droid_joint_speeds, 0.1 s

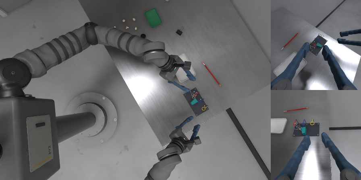R joints 64 28 -65 88 -152 63 10, 733 -40 100, 65 40 -64, 52 -85 0, 35. L joints 53 35 -37 95 -144 79 -22, 714 151 183, 63 -48 -61, -61 -79 -1, 41. Camera 465 86 988, 1 8 -100, 99 -12 0

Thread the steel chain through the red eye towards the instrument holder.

done
